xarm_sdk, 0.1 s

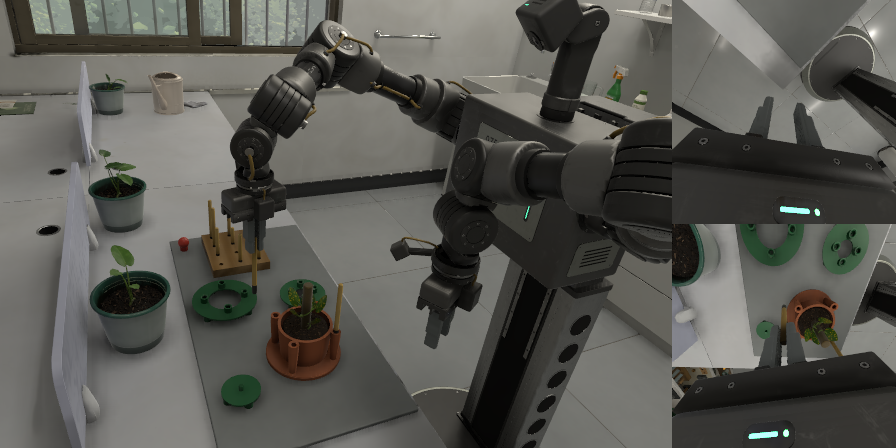R 610 -111 263, 0 0 -100, -97 -26 0, 9. L 391 200 247, 0 0 -100, -87 -50 0, 30. Base. Camera 814 666 773, -38 -78 -49, -92 39 8
right.set_servo_cartesian([610.5, -110.6, 263.0, 179.9, -0.1, -74.9])
right.set_gripper_position(68)
left.set_servo_cartesian([390.7, 199.9, 246.8, 179.9, 0.1, -59.9])
left.set_gripper_position(230)
base.move(0.0, 0.0, 0.0)

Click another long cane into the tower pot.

right.set_servo_cartesian([594.8, -49.6, 260.4, 180.0, 0.0, -75.0])
right.set_gripper_position(0)
left.set_servo_cartesian([390.5, 200.0, 247.0, 179.9, 0.0, -59.9])
base.move(0.1, 0.0, 0.0)
